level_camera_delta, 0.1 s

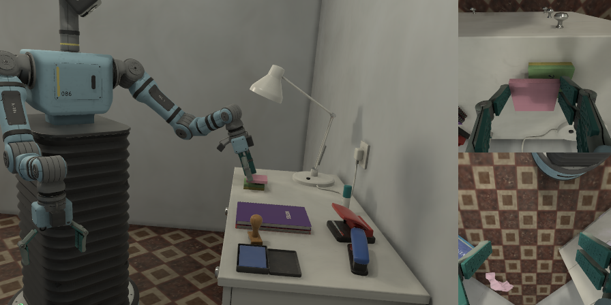R -414 510 890, 0 100 0, 74 0 67, 120. L 101 394 1347, 36 93 -3, 6 0 100, 75. Camera 1211, 1 23 97, 100 -6 0

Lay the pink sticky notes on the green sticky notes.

R500500500500500500500 L495507526501500501492
